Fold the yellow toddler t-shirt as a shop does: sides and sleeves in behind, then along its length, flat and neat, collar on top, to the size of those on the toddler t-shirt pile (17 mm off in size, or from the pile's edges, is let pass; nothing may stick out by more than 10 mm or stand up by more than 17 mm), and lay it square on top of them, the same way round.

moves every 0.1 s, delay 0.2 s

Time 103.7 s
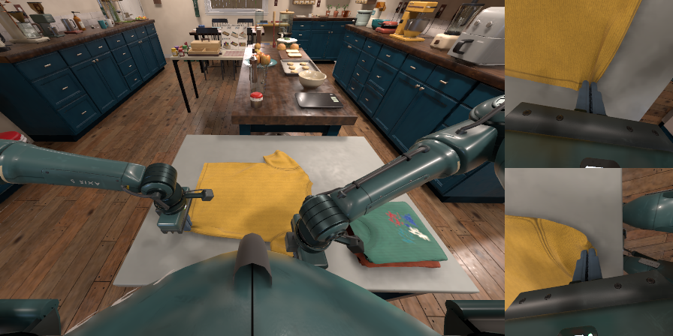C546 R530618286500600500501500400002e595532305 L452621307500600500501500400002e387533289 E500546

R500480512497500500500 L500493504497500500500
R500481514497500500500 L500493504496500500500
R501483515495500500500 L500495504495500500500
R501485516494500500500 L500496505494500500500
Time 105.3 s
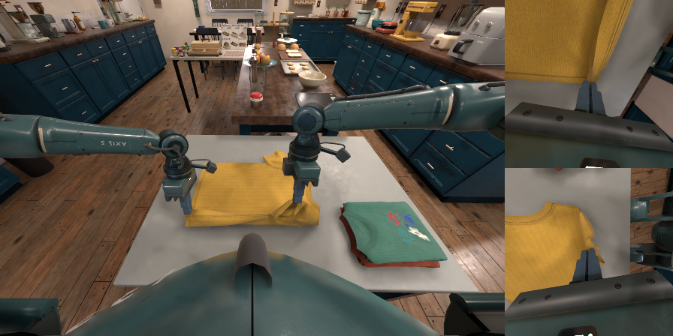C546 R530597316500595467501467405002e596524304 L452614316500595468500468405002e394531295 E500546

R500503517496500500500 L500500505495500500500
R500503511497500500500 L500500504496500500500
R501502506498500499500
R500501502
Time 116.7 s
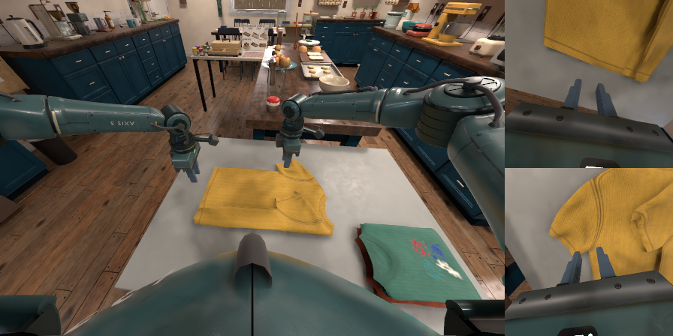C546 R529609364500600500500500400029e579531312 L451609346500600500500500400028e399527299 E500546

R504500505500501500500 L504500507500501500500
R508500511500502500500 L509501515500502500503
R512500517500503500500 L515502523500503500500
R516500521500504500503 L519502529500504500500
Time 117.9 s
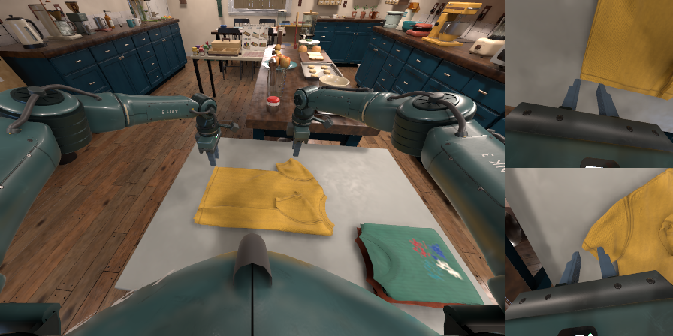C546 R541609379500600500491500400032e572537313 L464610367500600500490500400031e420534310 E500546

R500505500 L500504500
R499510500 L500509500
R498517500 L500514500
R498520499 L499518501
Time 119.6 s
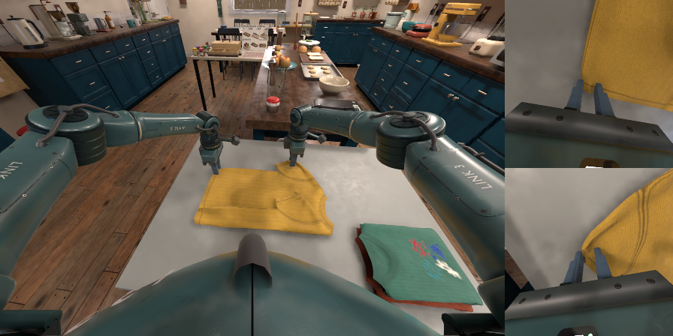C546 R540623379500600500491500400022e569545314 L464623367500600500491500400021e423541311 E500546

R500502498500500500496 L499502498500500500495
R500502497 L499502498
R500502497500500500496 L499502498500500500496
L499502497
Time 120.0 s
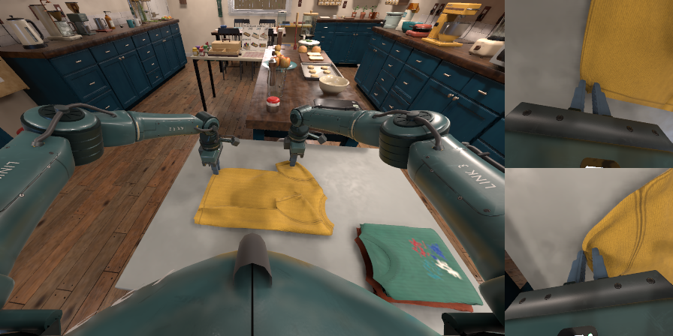C546 R540623378500600500491500400014e570544314 L464623366500600500490500400013e422541310 E500546

R500502497500500500497 L500502497500500500497
R500502497 L500502497
R500502497499500500495 L499502498500500500495
R500502497 L499502497
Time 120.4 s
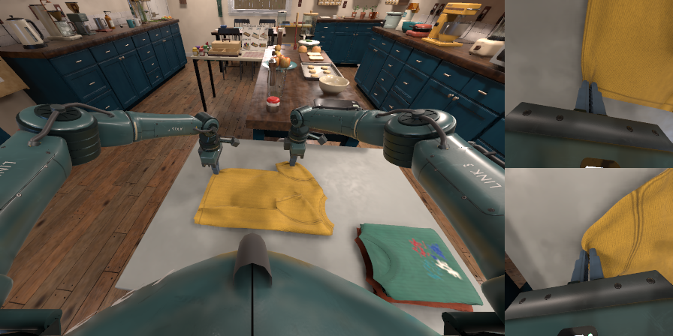C546 R540623377500600501491501400005e572543314 L464623365500600500491501400003e421541310 E500546

R500502497
L500502498
hold
hold
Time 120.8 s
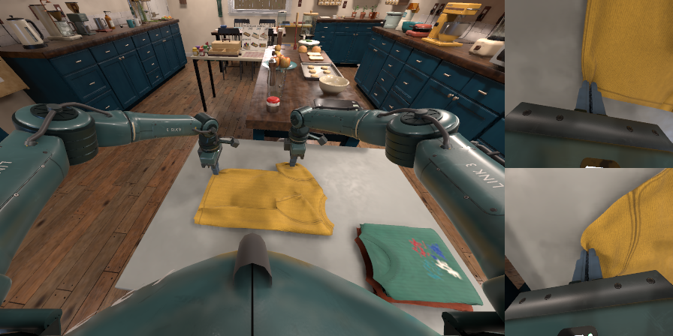C546 R540623376500600500491500400003e573543313 L464623364500600501490501400002e420540310 E500546

R501497499 L499500499
R501491498 L498498499
R501484497 L498495499
R501479496501501500500 L499492498
R500477494 L500492497501500500500
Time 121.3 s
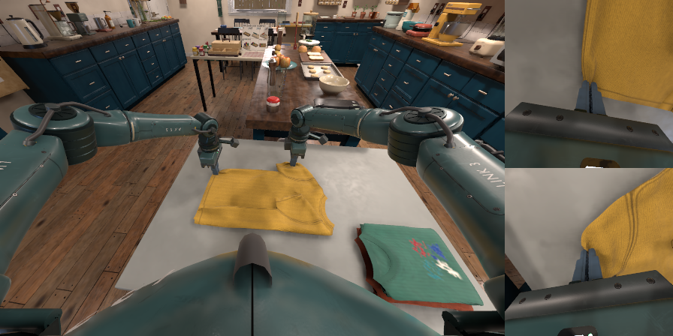C546 R540621375500600500491500400003e574542313 L464623364500600501490501400002e419540309 E500546

R500478492501500500500e511480497 L500493496
R499480489502500500500 L500493496502500500500
R499481488502500500500 L499493495503500500500
R498482487503500500500 L499494494505500499500
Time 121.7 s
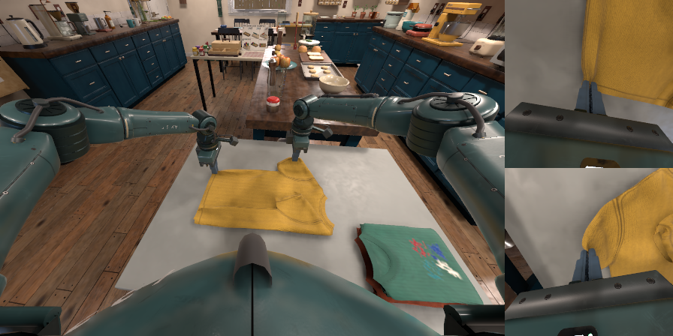C546 R540612373500600501491501400003e579535312 L464620362500600501490501400002e417538309 E500546

R498483485505500500500 L499495494507500499500e488489495
R498485483506500499500 L499495494507500499500e489489495
R498486482506500499500 L499495493507500499500e488491494
R498488482505500500500 L499496492507500499500e490492495
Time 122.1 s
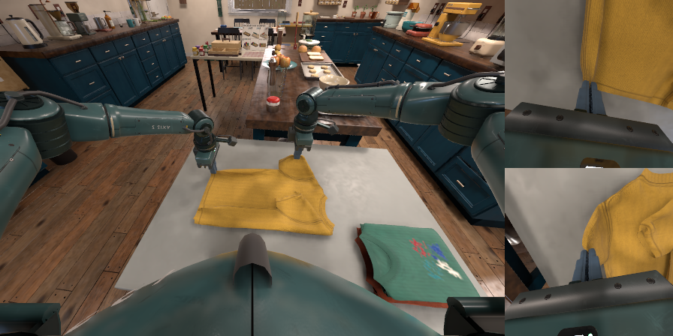C546 R539605368500600506491506401003e586527309 L463617360501600507490508401002e412534307 E500546

R498490481505500500500 L499497491507500499500
R498492480505500499500 L499497491507500500500
R497493479505500499500 L499498492507500500500
R497495479505500500500 L499498492507500499500
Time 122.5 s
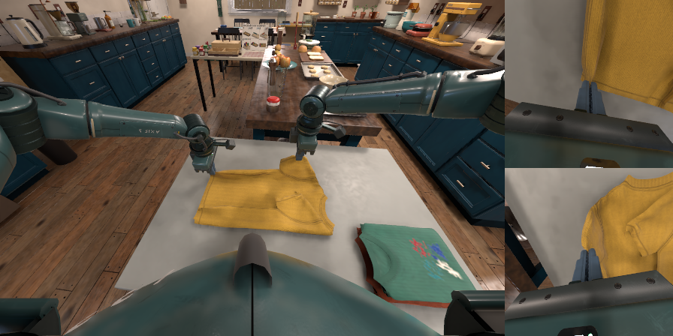C546 R539598359501599516491516402002e593521305 L463615357502598520491520402002e408530304 E500546

R497496478506500500500e509489491 L499499491506500499500
R498498478506500500500 L499499490506500499500
R497499478505500499500 L499499491507500499500
R498501479505500499500 L499500491507500499500
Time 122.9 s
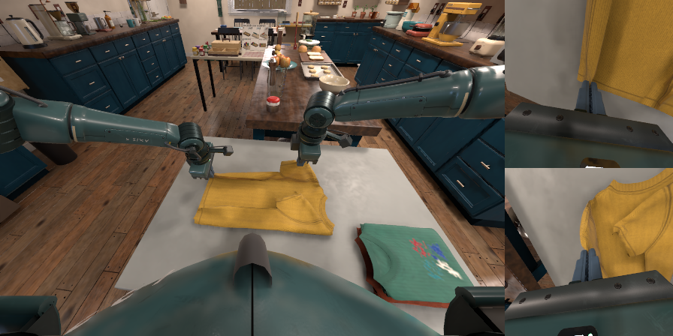C546 R538596349502597524491524403002e597516301 L462614353503596529491529405002e403528302 E500546

R497503479505500500500 L499501491507500500500
R497504479505500500500 L499501491507500500500
R498505479506500499500 L500501491507500499500e494501496
R498508479506500499500 L499502491507500499500
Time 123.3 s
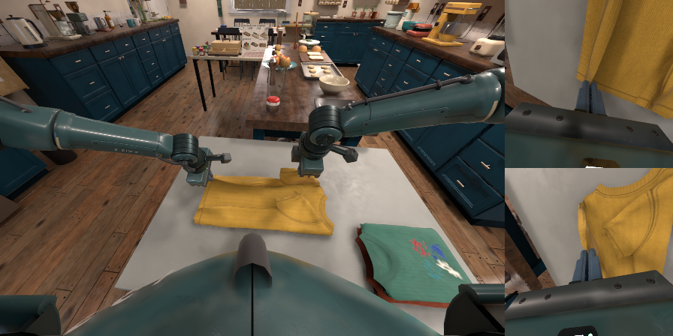C546 R537596340503595532491532406002e600515299 L462614349504592539491539409002e400528299 E500546

R497510480506499500500e498501502 L499502492508500499500
R497512482506499499500 L499503492508500499500
R498513483506500499500 L499504493507500499500
R498515483505500499500 L500505493507500500500
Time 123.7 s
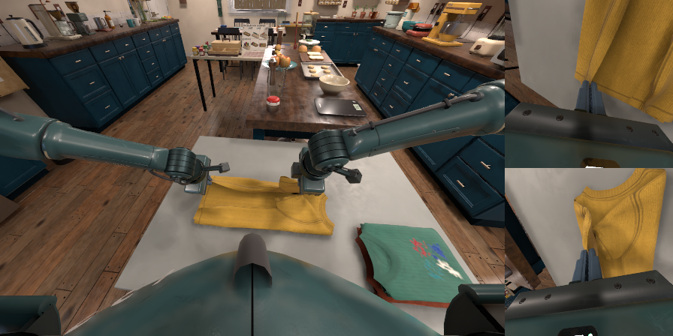C546 R536599330503591540491540409002e600515299 L462614345505587549492550414002e397529298 E500546

R498516485505500500500 L500505494507500500500
R498518487506500500500e495522509 L499505495507500499500
R498519488505500500500e498530507 L499505495506500499500
R499521491503500500500e497528506 L500506496505500499500
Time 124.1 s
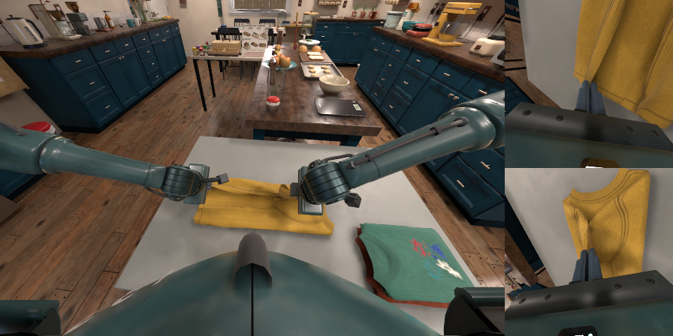C546 R535606323505588548492548413002e597520302 L462616342505581558492559419002e395534296 E500546

R500521494502500500500e499527504 L500506497e497511499
R500518496e500524502 L500505499501500500500e497511498
R500514498e502519500 L500504499e497511497
R500507500e501511499 L500501500
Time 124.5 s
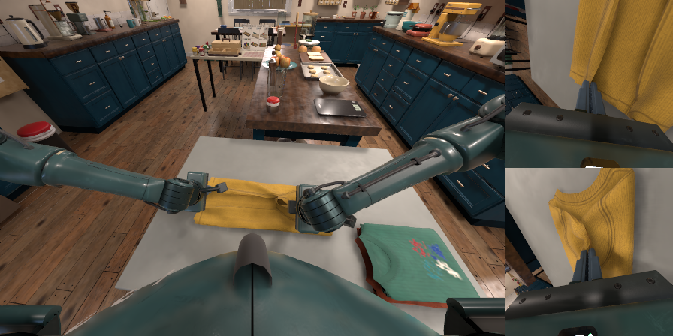C546 R535615319505585553492553415002e596532304 L461619340506577564493564424002e394539295 E500546

R500502500
hold
hold
hold
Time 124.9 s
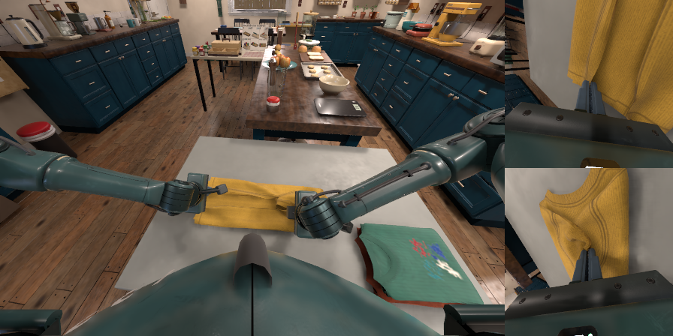C546 R535618319505585553492553416002e597537304 L461620340506577564493564424002e393541295 E500546

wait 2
L500500498499500500500
L499500496497500500500
L499500493496500501500
L499500492495500501500
L498500491494500501500
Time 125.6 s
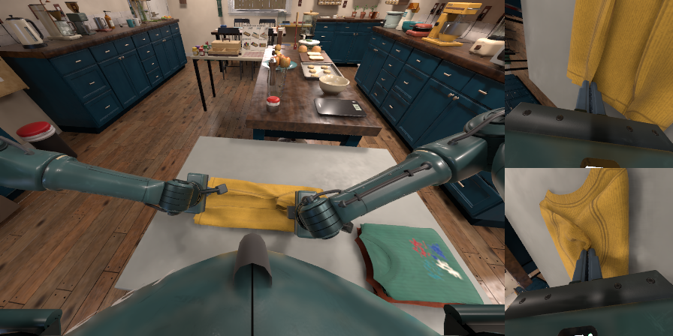C546 R535618319505585553492553415002e597537304 L461620339506578562493563422002e393541294 E500546

L498500492494500500500
L499500493495500500500
L499500495497500500500
hold
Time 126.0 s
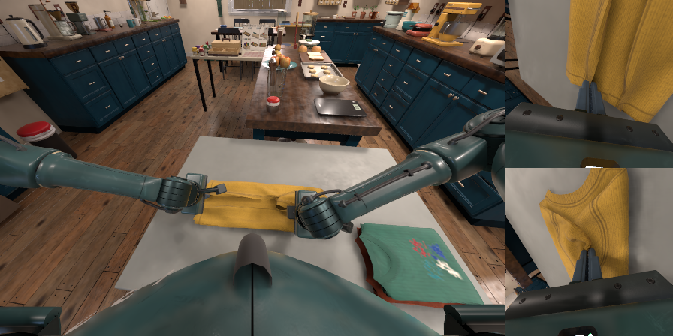C546 R535618319505585553492553415002e597537304 L460620336505583556492556417002e392539294 E500546

L500500499499500500500
hold
hold
hold
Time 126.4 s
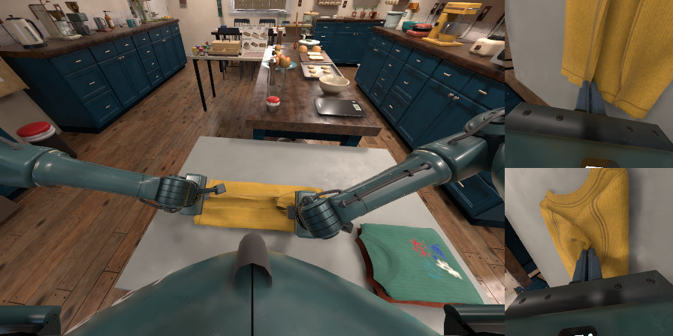C546 R535618319505585553492553415002e597537304 L460620334505585553492553416002e392538294 E500546

R500499501500500500510 L500499501500500500510
R500498503500500500512 L500498502
R501497504 L500497503
R501496504500500500512 L500498504500500500508
R500497503 L500498503
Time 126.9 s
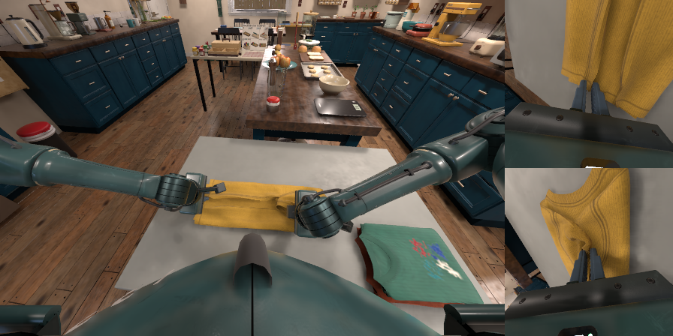C546 R535618319505585552492553415012e597537304 L460619335505585553492553415012e392538294 E500546

R500499502499500500500 L500499502499500501500
R501501501493500500500 L500500501493500501500
R501502500486500501500 L500501501487500502500e508486506
R500503500484500501500 L500502500484500502500
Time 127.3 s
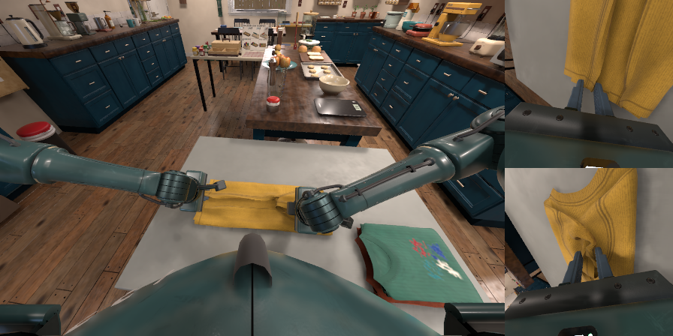C546 R535617321505585552492552415024e598535304 L460618336505585552492552415020e392537294 E500546

R500504499483500502500 L500503499483500502500
R500504498483500502500 L500503498483500501500
R500502497483500502500 L499502498483500502500
R500503496483500501500 L499502497483500502500
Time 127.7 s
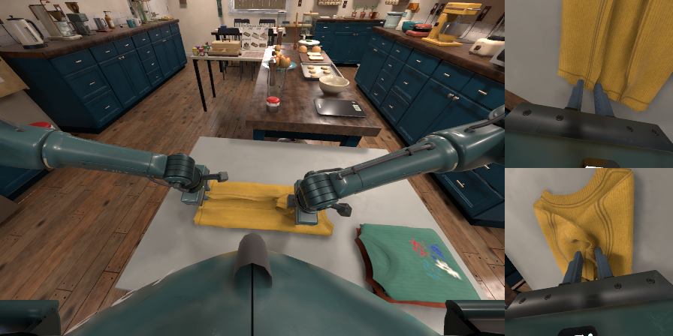C546 R535618320503595532491532406024e600532302 L460620336503595532491532406020e396532297 E500546

R500503495484500501500 L500502495484500501500
R499502492488500501500 L500501493488500501500
R499500489492500501500 L499500491492500501500
R499500486 L499500491
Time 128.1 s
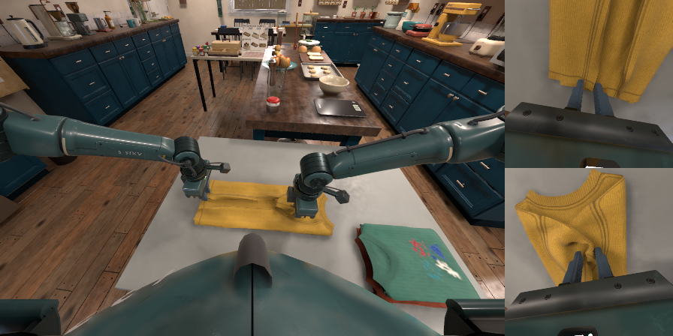C546 R535619319501599510491510401024e600532302 L460620335501599510490510401020e400532300 E500546

R499500485 L499500491
R499500485e500497499 L499500490e497495498
R498498485 L499498490
R498493488 L499494493
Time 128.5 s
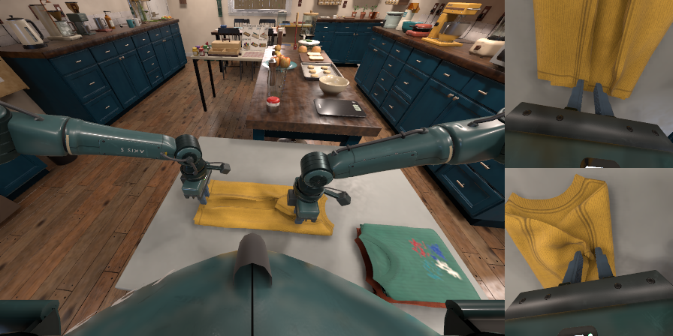C546 R534619313500600500491500400024e601532302 L460621331500600500490500400020e400532300 E500546

R499489492 L499489495
R500487495 L500486497
R500486497 L500485498
R499485498 L500485499
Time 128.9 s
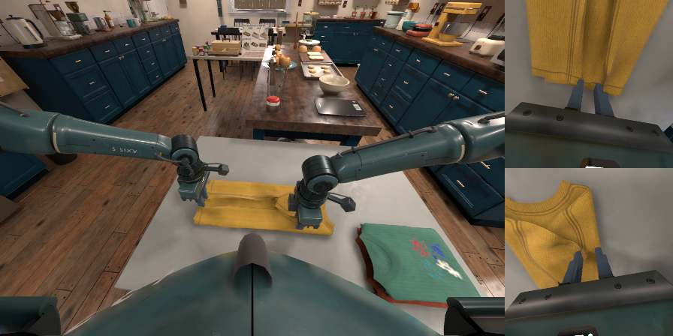C546 R534616308500600500491500400024e601529301 L460617327500600501490501400020e398529299 E500546

R499485499 L500485500
R500488499500501500500 L500488500
R500491500 L500491500
R500495500
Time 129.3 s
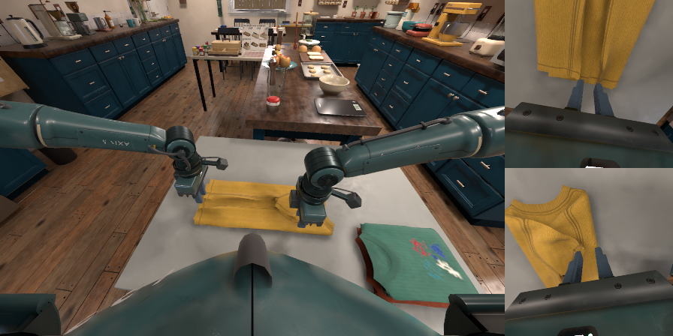C546 R534610307500600500491500400024e603526300 L460611327500600501490501400020e397526297 E500546

L500499500
hold
hold
R494499499500504500500 L501498504499496500500
R488497498500508500503 L501497510500492500503
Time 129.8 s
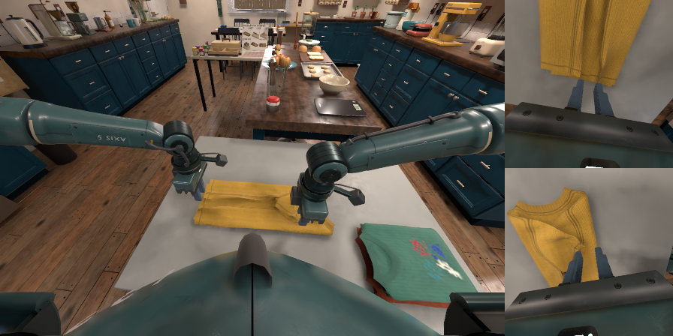C546 R534607307500600500490500400024e603525299 L459609327500600501490501400020e397525297 E500546

R481495498500513500500 L501496516500488500500
R475494498500516501500e478495513 L502495519500485500504
R473495498500518501500e474496514 L502494520500484500500
R473495498500518500500e475496513 L502495520500484500500
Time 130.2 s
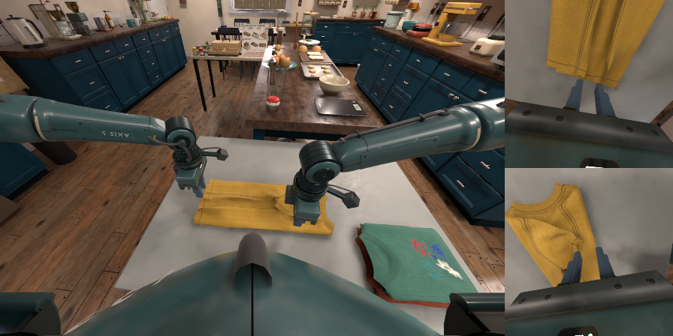C546 R530606307501600500482500402027e599525302 L460608330500600500498500400023e398525298 E500546

R473496498500518500500 L502496518500484500500
R473496499500518501504 L502496517500484500504
R473497499500518501500 L502496516501483500500
R473498500501518501500 L502497514501483500500
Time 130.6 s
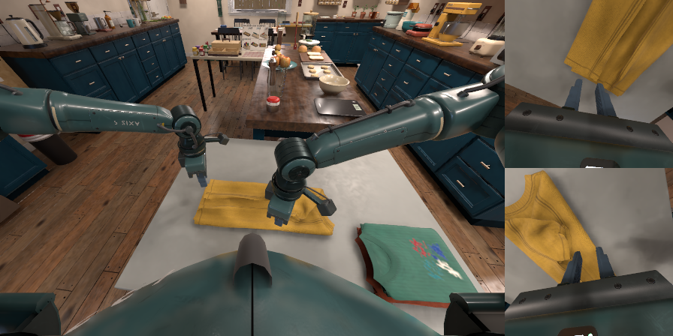C546 R517604305501600500454500411027e587523308 L461605339500600500525500403025e402525300 E500546

R473498501501518500500 L501498512500484500500
R473498501500518500503e473498506 L501498510500484500504e507496504
R473499502500518501500 L501499507500484500500
R472499503501518501500 L501499505500484500500
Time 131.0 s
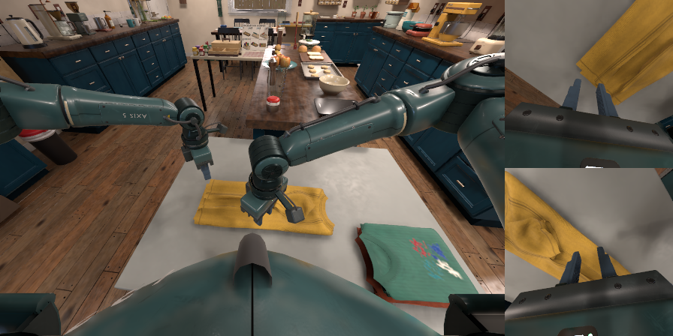C546 R505603305501600500431501427031e576524312 L461604346500600500549500413029e405525302 E500546

R471500503500517501500 L501501504500483500500
R470501503500516500500 L501501503501482500500
R470503504500516500500 L501502502500482500500
R470503504501516501500e470501500 L501502502500482500500
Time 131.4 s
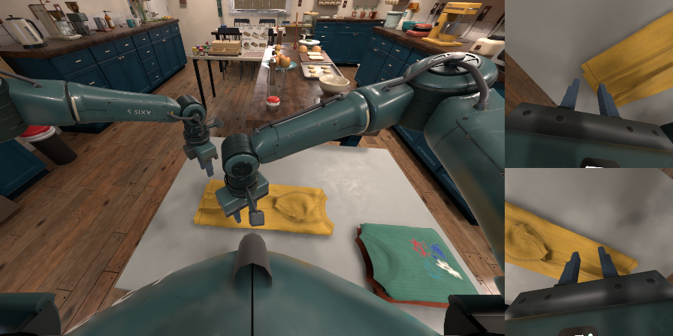C546 R493602306500600500414500448034e564524314 L462604348500600500569500428033e407524303 E500546

R470504505501516501500 L501503502500482500500
R470504505500516501500 L501504502500482500500
R469505505500516501500 L501505502500482500500
R469506506501516500500 L501505501500482500500
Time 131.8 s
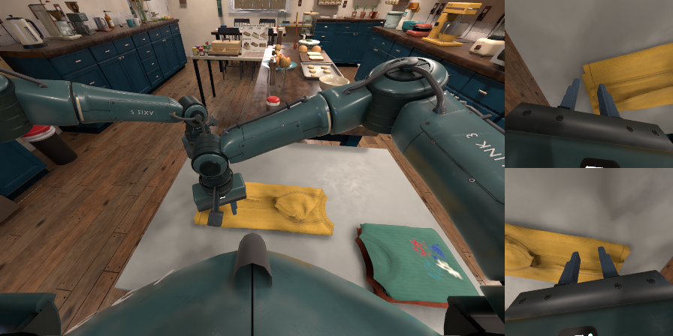C546 R480604308501600500404501471034e551526314 L462605349500600500586500449033e408524304 E500546

R470507506501516500500 L501505500501482500500
R471508506500515501500 L501506500501483500500
R476507506500512501500 L501505500500486500500
R483505505500509501500 L501504501500490500500
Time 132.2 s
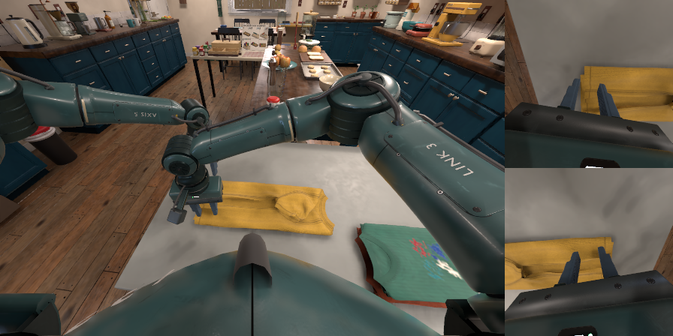C546 R466606310501600500400501495034e538530312 L463607350500600500597500475033e409525304 E500546

R491502502501505500500 L501502500500495500500
hold
R500500500 L500500500
Re501497500
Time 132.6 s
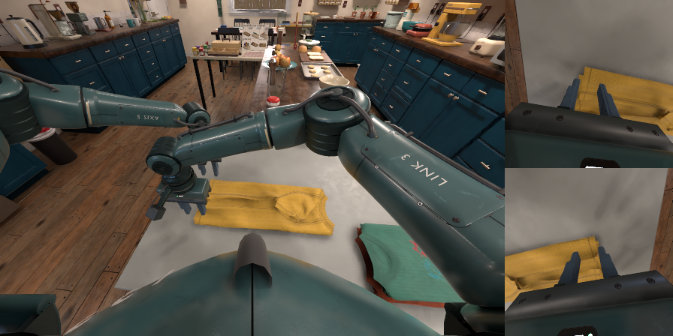C546 R459609312500600500400501509034e531533310 L463609350500600500600500490033e410525305 E500546

hold
hold
R501505502 L500505498
R502510503500500500505 L500510497500500500505
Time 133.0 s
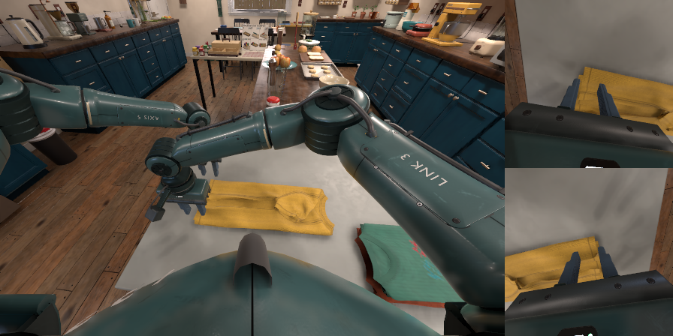C546 R459609312500600500400500509034e530533310 L463609350500600500600500490033e410525305 E500546

R503516504 L500516496
R503520504 L500520495e503505502
R502522503 L500522496e505506503
R501521501 L500521499e504510503
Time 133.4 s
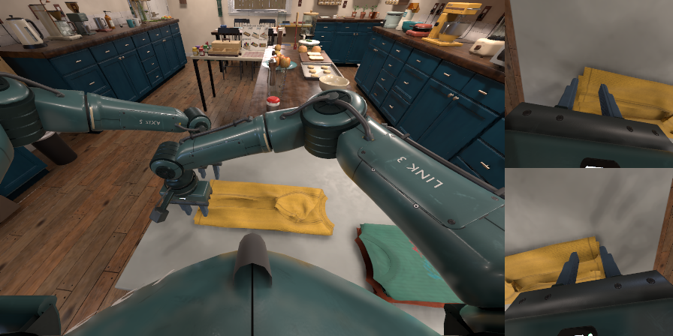C546 R459613313500600500400500509039e530535310 L463613349500600500600500490038e410527305 E500546

R500517501 L500518500
R499513500 L500513500
R500507500 L500507500
hold
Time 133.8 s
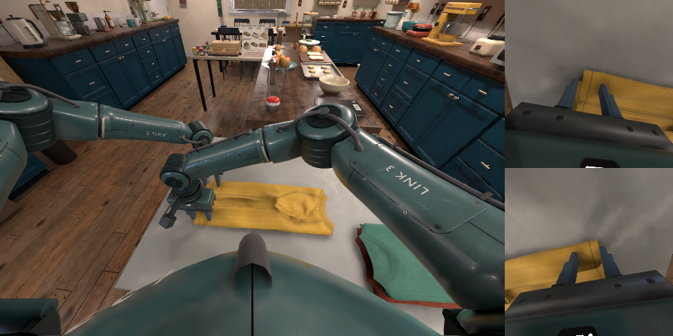C546 R460621313500600500400500509039e530540309 L463621348500600500600500490038e412531306 E500546

hold
R501504500499500500496 L501503500500500500496
R502504500499500500490 L502503500500500500490
R503504500 L503503500500500501490
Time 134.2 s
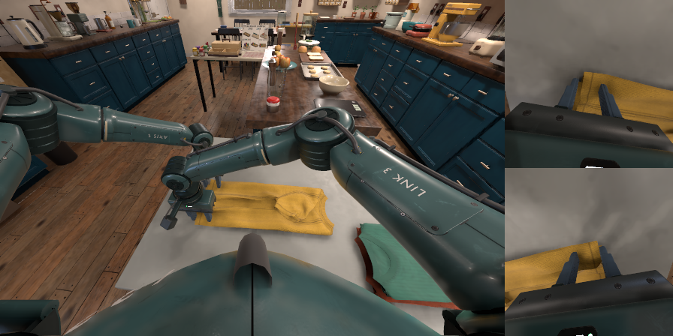C546 R460623314500600500400500509039e529541310 L463623348500600500600500490038e412532307 E500546

R504504500500500500493 L501503500500500501495
R504504500 L501503499
R504504499500500499495 L501503499500500500495
R504504499 L502503500
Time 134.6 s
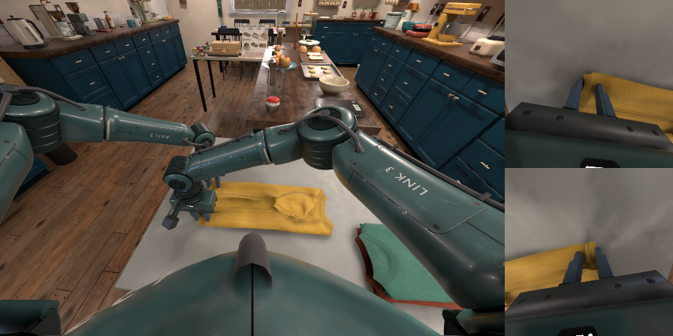C546 R460622314499600500400499509024e531541310 L464623348500600500600500490024e412532307 E500546

R504504500499500499495 L502504500499500501495
R504504500 L502503500
R504504500499500499495 L502503500500500500494
R504504500 L503503499
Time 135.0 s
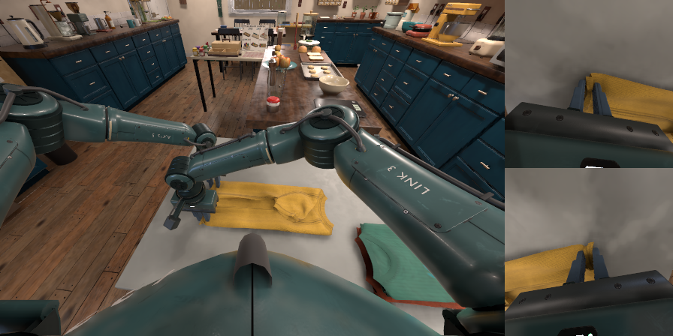C546 R461622314500600500400500509015e531541310 L465623348500600500600500490015e413532308 E500546

R505504499500500500496 L502503499500500500497
R505504499e502497501 L503504500
R505504500 L503503500
R504504500 L502503499
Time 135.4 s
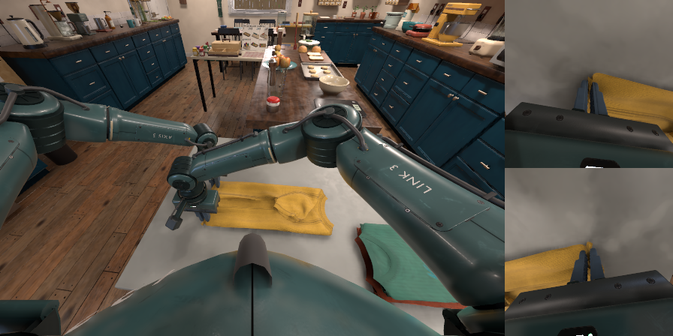C546 R463622314499600500400499509007e533540311 L466623348500600500600500491006e414532308 E500546

R504504500 L502503499
hold
hold
hold
